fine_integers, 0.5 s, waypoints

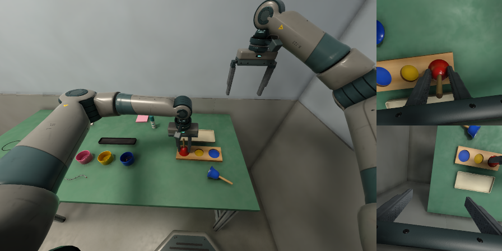R 662 -223 294, 0 0 -100, 0 100 0, 128. L 527 41 39, 1 0 -100, 0 100 0, 40. Camera 139 3 569, 73 3 -68, 4 -100 0
66171,-22331,29380,1,-31394,0,12800,52733,4089,3886,70,31346,27,3975

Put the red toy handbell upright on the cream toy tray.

66161,-22316,29389,2,-31405,8,12800,52734,4047,7135,63,31337,17,3014
